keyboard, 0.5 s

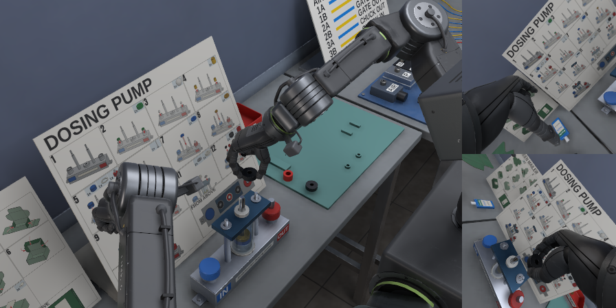R 21 689 731, 1 100 0, -97 1 25, 23, tips 13 20 105, 20 55 105, 6 56 105, -8 36 47, -18 35 43. L -168 632 534, 0 100 0, 65 0 -76, 60, tips 13 11 103, 13 -87 104, 5 -37 62, -9 -34 56, -18 -33 50. Base. Camera 934, -1 66 75, 100 2 0

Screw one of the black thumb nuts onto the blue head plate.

R> a35 f41 s40 x15 L> x1
